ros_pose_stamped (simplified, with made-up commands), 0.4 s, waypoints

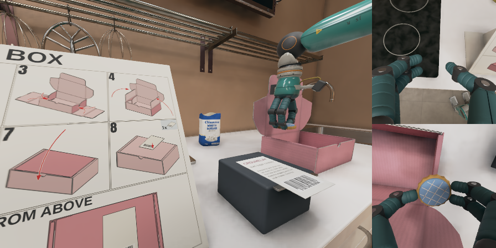R 245 -580 1029, 0 0 -100, 19 98 0, 48, tips 0 -33 132, 12 33 134, -12 31 133. L 441 328 1082, 61 -23 -76, -34 -94 1, 38, tips 0 28 145, 12 -27 146, -12 -27 147. Base. Head -46 8. Camera 173 -67 1097, 69 -71 -14, -72 -70 0
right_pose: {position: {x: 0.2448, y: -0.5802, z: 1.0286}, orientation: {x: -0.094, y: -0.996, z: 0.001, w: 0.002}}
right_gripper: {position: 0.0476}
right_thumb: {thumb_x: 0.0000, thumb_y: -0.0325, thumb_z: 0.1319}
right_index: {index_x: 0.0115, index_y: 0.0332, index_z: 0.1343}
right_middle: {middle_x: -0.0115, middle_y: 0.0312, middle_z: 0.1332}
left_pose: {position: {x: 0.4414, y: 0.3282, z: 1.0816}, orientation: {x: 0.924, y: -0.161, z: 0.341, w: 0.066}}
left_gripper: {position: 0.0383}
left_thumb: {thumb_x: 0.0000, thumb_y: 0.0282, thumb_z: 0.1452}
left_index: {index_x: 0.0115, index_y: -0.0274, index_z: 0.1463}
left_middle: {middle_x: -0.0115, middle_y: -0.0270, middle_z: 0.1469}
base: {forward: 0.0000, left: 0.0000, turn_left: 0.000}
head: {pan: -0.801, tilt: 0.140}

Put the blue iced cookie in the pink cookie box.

right_pose: {position: {x: 0.2347, y: -0.6530, z: 0.9885}, orientation: {x: -0.179, y: -0.984, z: 0.003, w: 0.003}}
right_gripper: {position: 0.0328}
right_thumb: {thumb_x: 0.0000, thumb_y: -0.0288, thumb_z: 0.1309}
right_index: {index_x: 0.0115, index_y: 0.0295, index_z: 0.1333}
right_middle: {middle_x: -0.0115, middle_y: 0.0286, middle_z: 0.1324}
left_pose: {position: {x: 0.4414, y: 0.3280, z: 1.0818}, orientation: {x: 0.924, y: -0.160, z: 0.341, w: 0.065}}
left_gripper: {position: 0.0380}
left_thumb: {thumb_x: 0.0000, thumb_y: 0.0275, thumb_z: 0.1452}
left_index: {index_x: 0.0115, index_y: -0.0276, index_z: 0.1462}
left_middle: {middle_x: -0.0115, middle_y: -0.0276, middle_z: 0.1467}
base: {forward: 0.0001, left: 0.0000, turn_left: 0.000}
